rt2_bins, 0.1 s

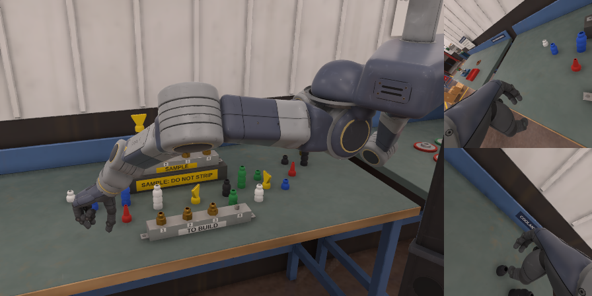R 582 -390 965, 4 -9 -99, 91 -41 8, 38, tips 15 20 124, 24 74 126, 6 73 125, -10 40 66, -21 39 59. L 538 460 993, 0 0 -100, -94 -34 0, 38, tips 15 -20 124, 23 -74 125, 6 -73 125, -10 -40 66, -21 -39 60. Base. Camera -221 866 1555, 61 -68 -40, -74 -67 2

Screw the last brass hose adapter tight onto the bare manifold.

0 125 106 126 126 128 130 153 128 128 128 128 128 128 128 128 128 128 128 128 128 128 128 128 128 128 128 128 128 152 128 128 128 128 128 128 128 128 128 128 128 128 128 128 128 128 128 128
